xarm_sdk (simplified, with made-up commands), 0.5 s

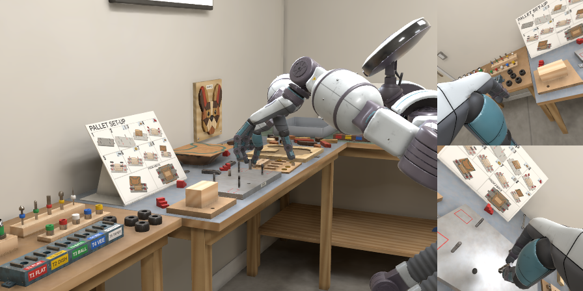R 638 -185 104, -2 -20 -98, 93 -36 6, 0, tips 21 44 153, 24 72 155, 9 55 80. L 572 329 228, 1 0 -100, -100 0 -1, 119, tips 22 14 152, 30 -130 154, 6 -130 154. Base. Camera 542 1976 555, 10 -98 -18, -100 -10 -1
right.set_servo_cartesian([638.0, -184.7, 103.9, 176.7, 11.3, 68.2])
right.set_gripper_position(0)
right.move_thumb(21.2, 44.1, 153.3)
right.move_index(24.1, 71.8, 155.3)
right.move_middle(9.0, 55.4, 80.4)
left.set_servo_cartesian([572.1, 328.9, 227.5, -179.7, 0.0, -90.0])
left.set_gripper_position(850)
left.move_thumb(21.5, 13.5, 151.9)
left.move_index(29.9, -129.7, 153.6)
left.move_middle(5.8, -130.2, 154.5)
base.move(0.0, 0.0, 0.0)

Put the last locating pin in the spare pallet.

right.set_servo_cartesian([642.1, -142.9, 78.5, 176.7, 11.1, 68.4])
right.move_thumb(21.6, 51.2, 151.7)
right.move_index(25.1, 64.9, 153.3)
right.move_middle(9.0, 55.4, 80.2)
left.set_servo_cartesian([572.0, 328.9, 228.3, -179.6, -0.1, -90.0])
